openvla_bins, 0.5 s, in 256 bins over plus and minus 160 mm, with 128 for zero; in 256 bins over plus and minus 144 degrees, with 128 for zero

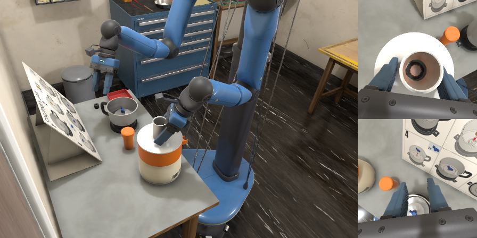R -296 -111 1116, -21 96 16, -94 -24 24, 38. L -63 48 999, -57 61 55, 5 -64 77, 71. Camera 860, 4 -77 -63

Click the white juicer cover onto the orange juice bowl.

128 128 128 128 128 128 102 153 104 105 128 128 128 194
